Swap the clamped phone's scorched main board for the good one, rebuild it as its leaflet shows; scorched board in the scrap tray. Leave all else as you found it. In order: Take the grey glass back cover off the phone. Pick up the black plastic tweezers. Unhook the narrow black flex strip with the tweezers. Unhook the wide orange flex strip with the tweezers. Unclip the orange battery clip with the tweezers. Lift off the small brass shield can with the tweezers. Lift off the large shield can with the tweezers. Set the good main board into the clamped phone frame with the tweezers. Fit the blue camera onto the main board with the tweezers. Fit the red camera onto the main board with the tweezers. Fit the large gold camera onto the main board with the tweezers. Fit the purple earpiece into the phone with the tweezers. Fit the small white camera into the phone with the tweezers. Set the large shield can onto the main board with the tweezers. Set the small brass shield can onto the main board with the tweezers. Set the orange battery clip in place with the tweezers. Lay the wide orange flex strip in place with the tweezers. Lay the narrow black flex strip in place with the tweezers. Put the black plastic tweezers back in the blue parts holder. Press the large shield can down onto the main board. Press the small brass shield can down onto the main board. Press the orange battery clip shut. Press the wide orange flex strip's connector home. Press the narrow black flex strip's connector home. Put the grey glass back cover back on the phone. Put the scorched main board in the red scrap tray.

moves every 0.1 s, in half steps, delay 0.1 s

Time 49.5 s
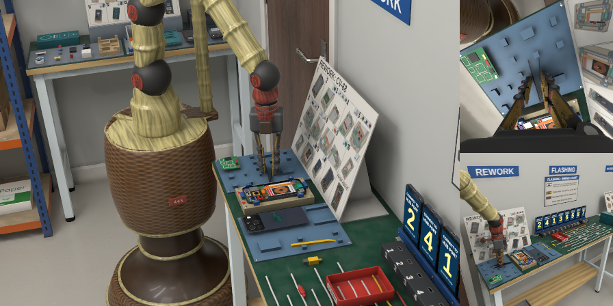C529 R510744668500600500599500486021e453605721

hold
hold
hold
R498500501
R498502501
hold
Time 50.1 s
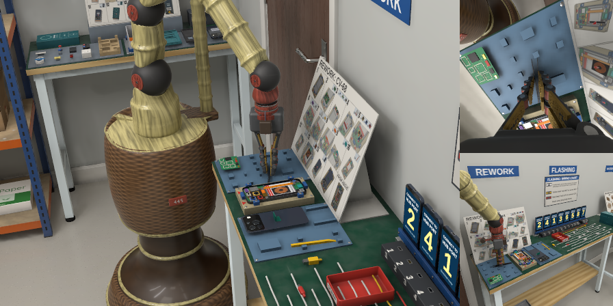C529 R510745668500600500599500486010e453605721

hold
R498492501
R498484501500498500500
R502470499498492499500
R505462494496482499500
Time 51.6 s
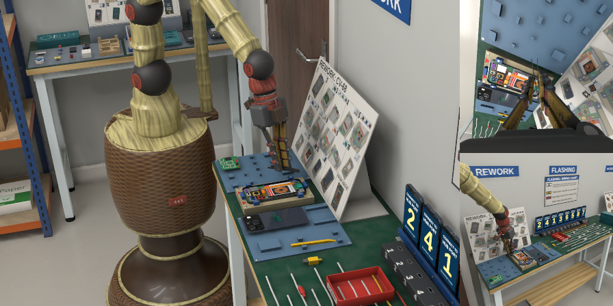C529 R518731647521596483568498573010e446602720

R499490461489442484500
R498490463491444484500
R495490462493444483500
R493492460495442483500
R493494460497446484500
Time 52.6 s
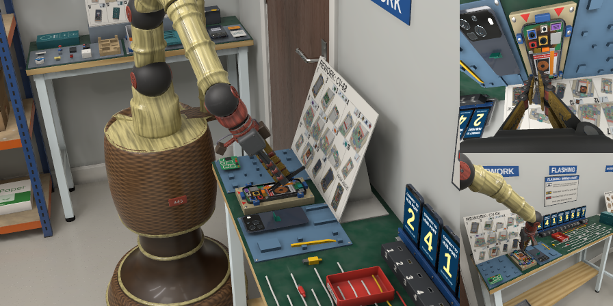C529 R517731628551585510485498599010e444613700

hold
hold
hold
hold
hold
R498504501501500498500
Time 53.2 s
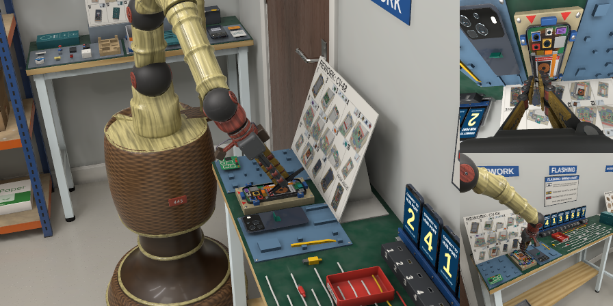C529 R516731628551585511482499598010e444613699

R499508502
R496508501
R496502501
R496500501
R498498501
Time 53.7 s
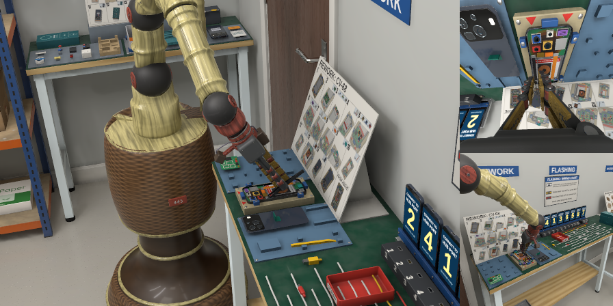C529 R516733628552585511482498598010e445614698

R498498501500500500496
hold
R498496501
hold
hold
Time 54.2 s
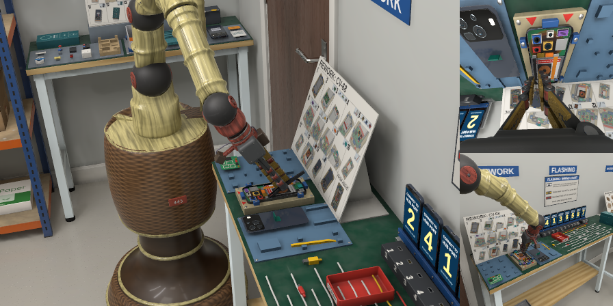C529 R516734628552585511482498598007e445614698

hold
hold
R497496503
R497494505
R497494505
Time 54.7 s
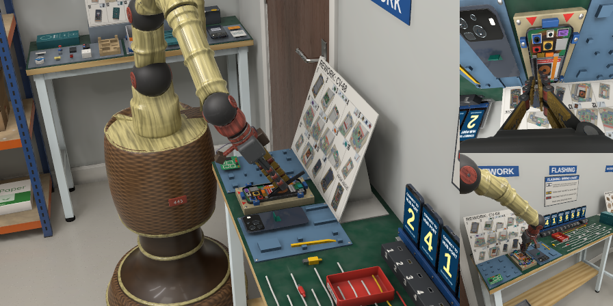C529 R516734628552585511482498598006e445614698

hold
hold
hold
R496492501
R498486501
R504478491
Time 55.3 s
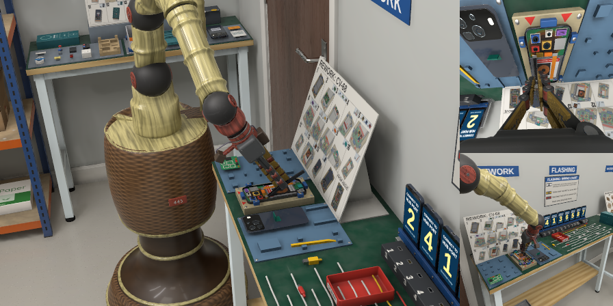C529 R516733628552585511482498598006e444614699

R508474477
R516480454
R525488434
R531494420
R534496411
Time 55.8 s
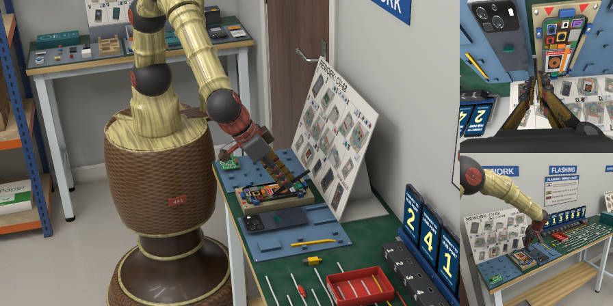C529 R520729619552585511482498598006e447617693

R535496406
R535496406
R536496408
R535500413
R530506425
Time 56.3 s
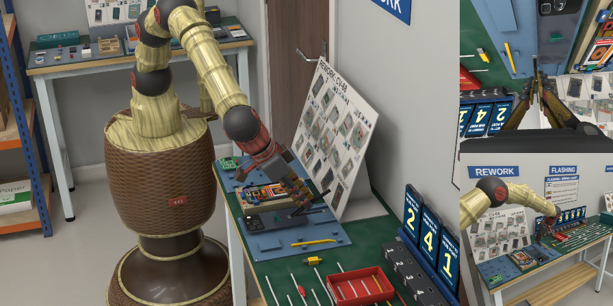C529 R530729594551585512481497598006e455631675

R525512436
R516516456
R511520474
R505514488
R499506498
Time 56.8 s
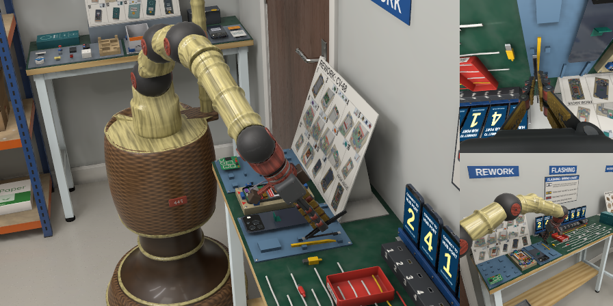C529 R537734578551585512481497598006e460646663

R496500501
hold
hold
hold
hold
R499496502
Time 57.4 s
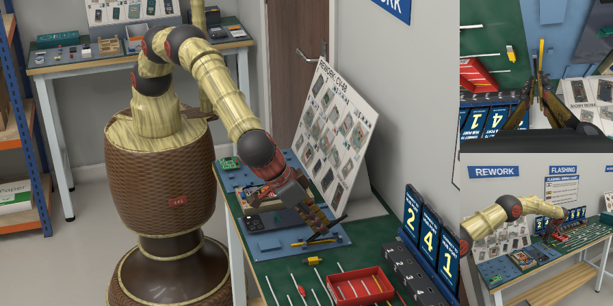C529 R537735578552585511482498598006e460647663

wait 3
R499502502
R499508502
R499508502
R498502501500500500506
hold
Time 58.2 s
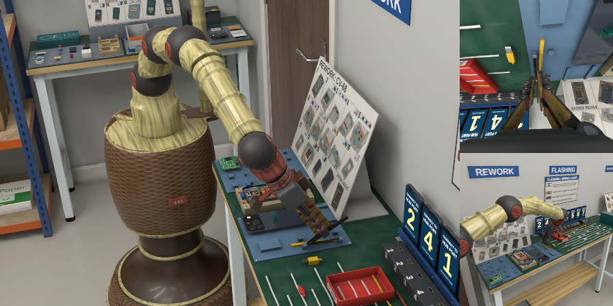C529 R537737578552585511482498598006e460648663

hold
hold
hold
hold
hold
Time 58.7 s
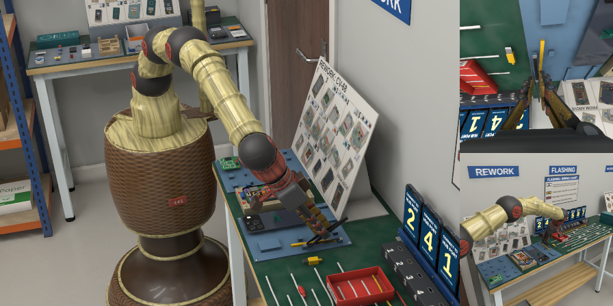C529 R537737578552585511482498598012e460648662

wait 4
R497490503
R497482505
R492472517
R485466534
R475468557499500498500
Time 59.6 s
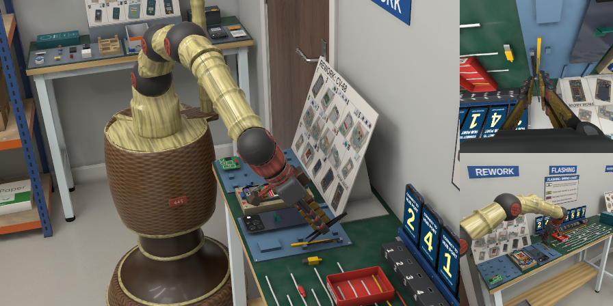C529 R537734580552585511482498598012e460646664

R467478580501500498500
R462488597
R458494606502500499500
R457496610501500498500
R455496611
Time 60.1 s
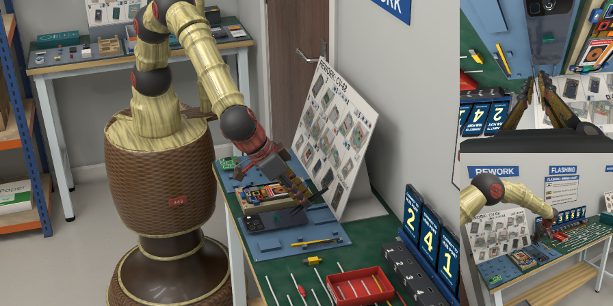C529 R528730604554584511483499598012e452627680

R455496609502498499500
R458496604
R464498592502498499500
R469498578
R474500562
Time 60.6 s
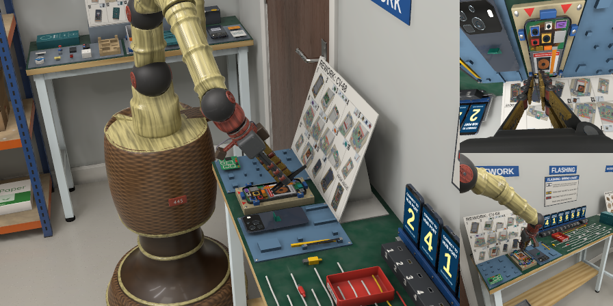C529 R517730631555583510483499598012e444613700

R480502545502498499500
R489506526
R495506512
hold
R498498501502500499500
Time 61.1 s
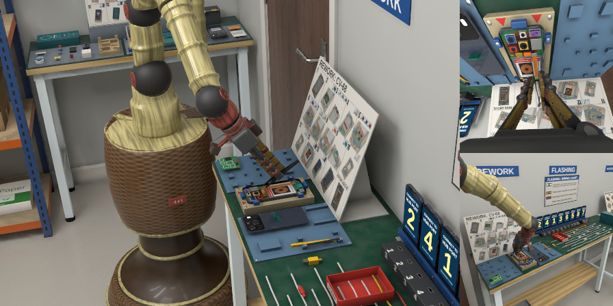C529 R514732639555583511482499598012e441611707

hold
hold
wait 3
R496500501
R496502501
R496504501
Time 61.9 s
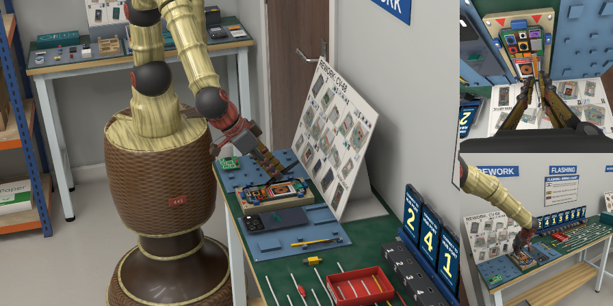C529 R514732639555582512482498598012e441611706

R498502501
hold
hold
R497496503500500500494
hold
hold
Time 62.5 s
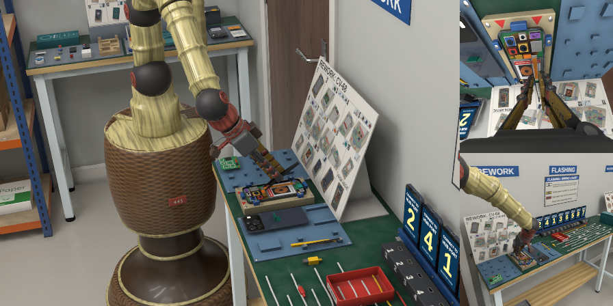C529 R514733639555582512482498598012e441611706

hold
hold
hold
hold
hold
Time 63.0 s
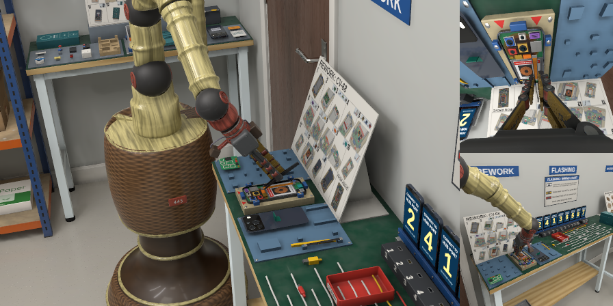C529 R514733639555582512482498598007e441611706

R499496502
R497494503
R497494505
hold
hold
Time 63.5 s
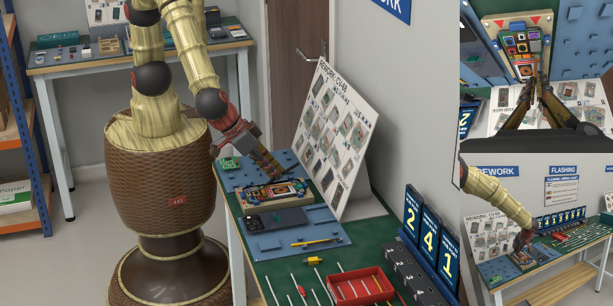C529 R514733639555582512482498598003e441611706

hold
R498494501
R498490501500500500508
hold
hold
hold
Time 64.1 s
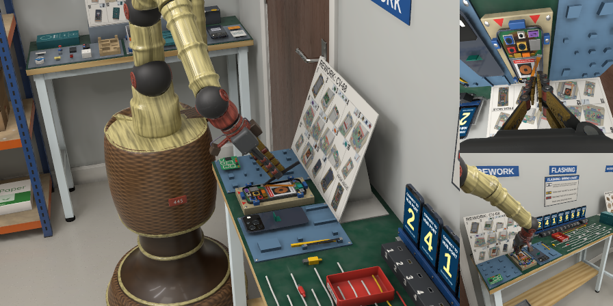C529 R514732640555582512482498598004e441611707

hold
hold
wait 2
R501496502
R507494502
R518494505
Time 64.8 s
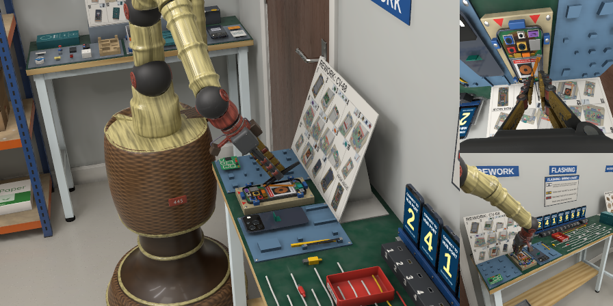C529 R514732640555582512482498598012e441611706

R529496506499500498500
R533498507
R529498506
R518496503
R507496502
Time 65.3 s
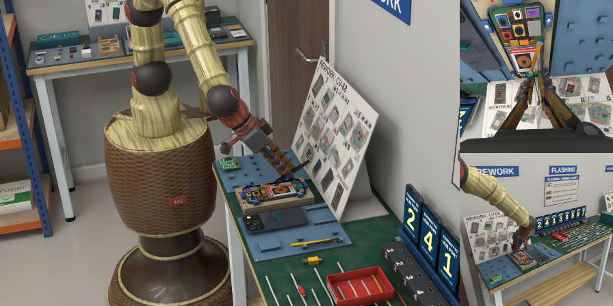C529 R522732641556582512482498598012e444612706

hold
hold
hold
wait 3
R498494501499504498500
R498494499499510496500
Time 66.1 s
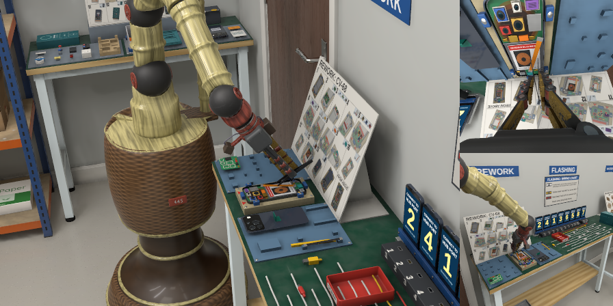C529 R523732641556582512482498598012e444612706

R497494497499514496500
R496494495501520496500
R496496495501524496500
R496494495500526494500
R497496497500524494500
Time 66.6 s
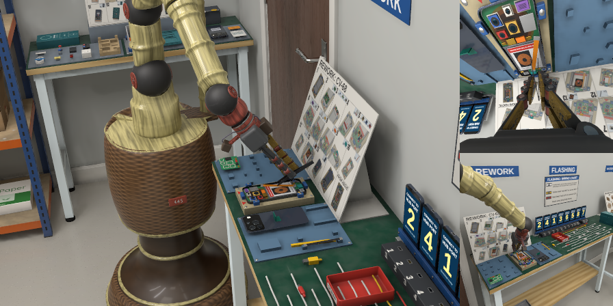C529 R523732639560580502500498600012e442611710

R496494495499518496500
R497496497499514496500
R498498499499510498500
hold
hold
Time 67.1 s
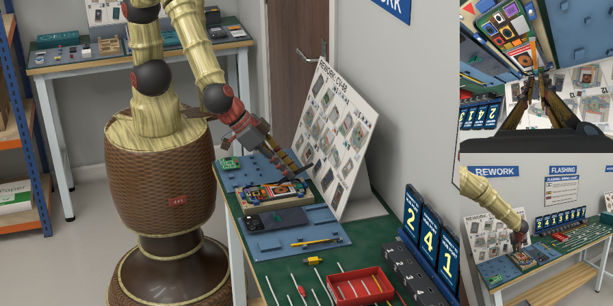C529 R522732638562578493514498599012e441610713

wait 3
R498498501
R498500501
R498502501
R498502501
hold
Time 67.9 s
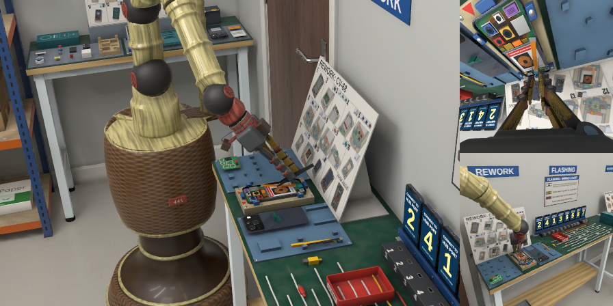C529 R523732638562578493514498599012e441610713

hold
R499496502500500500495
hold
hold
hold
hold
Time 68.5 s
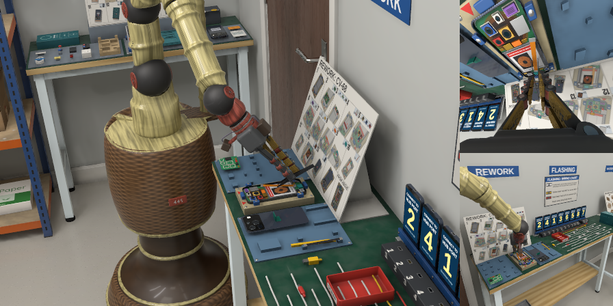C529 R523733638562578493514498599012e441610713

hold
hold
hold
R498492501
R498488499
R501480489500498500500
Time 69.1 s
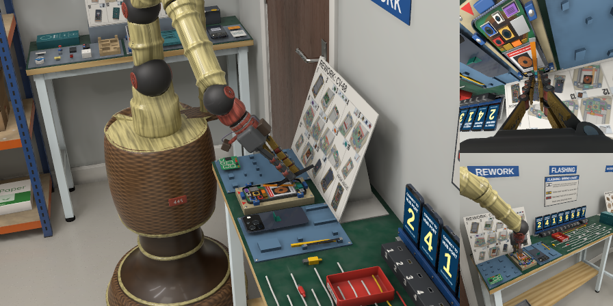C529 R523732638562578493514498599007e441610713

R508474477500494500500
R518478455502492499500
R525488436502490499500
R531496420502486499500
R534496411501484498500
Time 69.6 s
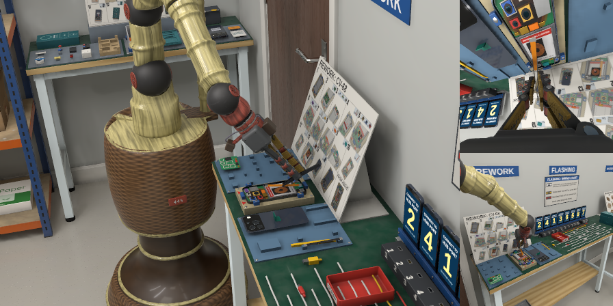C529 R527728629562578497508497600007e444612705

R537496408501484498500
R537496408499484498500
R536496410499484498500
R535500413500486500500
R529506423500488500500
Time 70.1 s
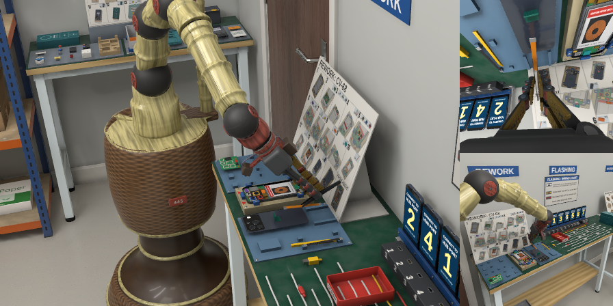C529 R537728604562578509492495600007e453627682

R526512438499490498500
R517516458499492496500
R509518474499494498500
R503514489499498498500
R501508496
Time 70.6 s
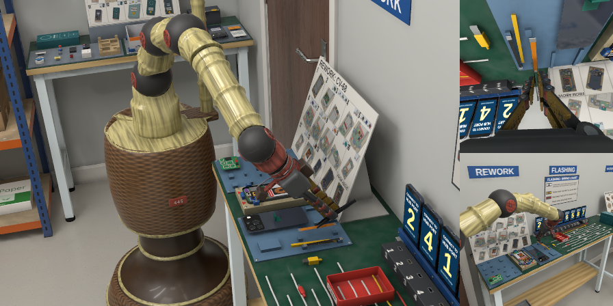C529 R543733588560578516482494598007e460643668

R498502501
hold
hold
hold
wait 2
R497502503500498500500
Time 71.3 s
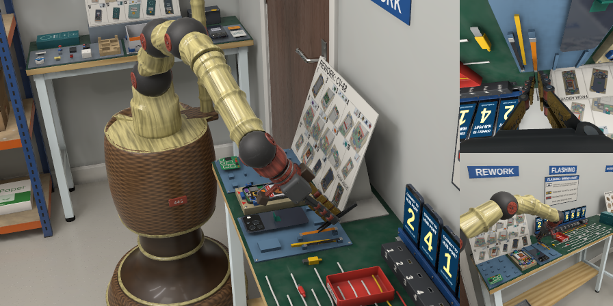C529 R544735588561578516482495598007e460644667

R497506503
R498506501
R498502501499500498504
hold
hold
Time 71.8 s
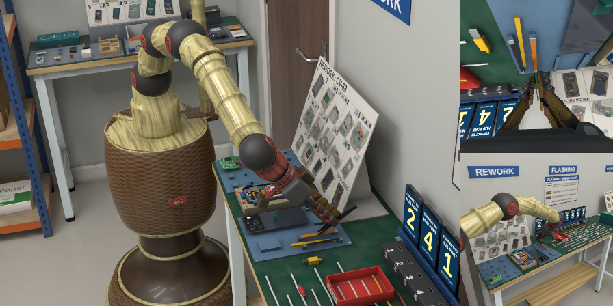C529 R544736588561577516481495598007e460645666

hold
hold
hold
hold
hold
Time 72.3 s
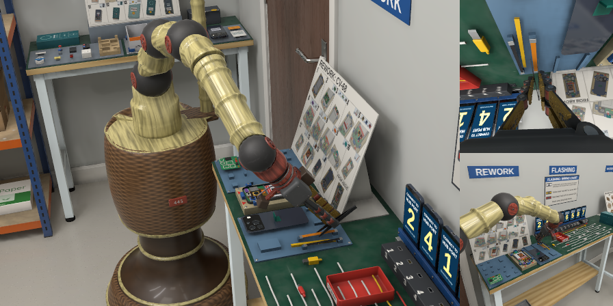C529 R544737588561577516481495598012e460645666

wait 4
R499488502
R497482503
R492480509499506504500
R487482519498516509500
R484484530497526511500
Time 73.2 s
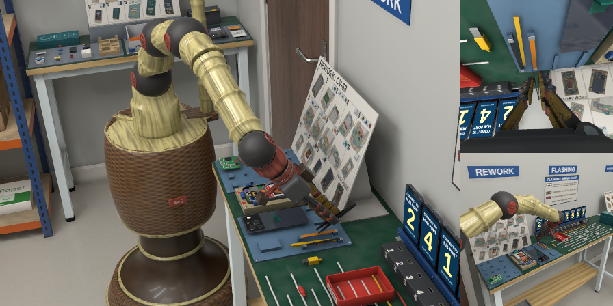C529 R543735588560578515483495598012e460643668

R476488538498532513500
R471492544501536516500
R468494547501540518500
R468496549502542520500
R468494549504542520500
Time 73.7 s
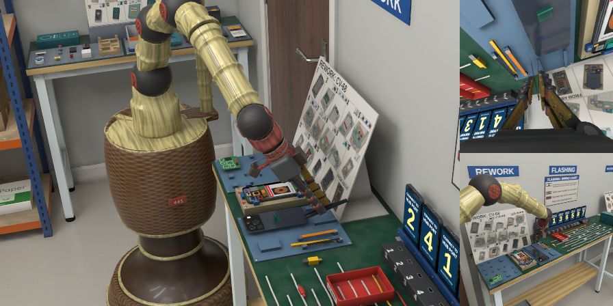C529 R537733598552586497514495599012e457626684

R470494546506542519500
R470496546508542519500
R470496546508542519500
R470494546509542518500
R469494544511544517500
